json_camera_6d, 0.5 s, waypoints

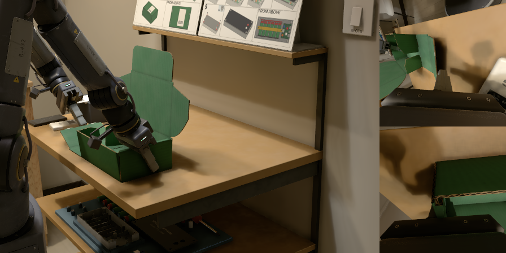R -95 94 1318, 39 75 52, -58 -23 78, 13. L -327 -12 1626, 53 80 -28, -29 48 83, 0. Base. Camera 1287, -3 -95 -30
{"right": {"position": [-0.095, 0.094, 1.318], "rotation": [-0.709, 0.613, -0.349, -0.585, -0.234, 0.777], "gripper": 0.013}, "left": {"position": [-0.327, -0.012, 1.626], "rotation": [-0.798, 0.357, -0.485, -0.289, 0.478, 0.829], "gripper": 0.000}, "base": [0.000, 0.000, 0.000]}

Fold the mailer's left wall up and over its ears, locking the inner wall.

{"right": {"position": [-0.090, 0.094, 1.321], "rotation": [-0.689, 0.646, -0.328, -0.584, -0.228, 0.779], "gripper": 0.000}, "left": {"position": [-0.304, -0.003, 1.606], "rotation": [-0.793, 0.358, -0.493, -0.296, 0.481, 0.826], "gripper": 0.000}, "base": [0.000, 0.000, 0.000]}
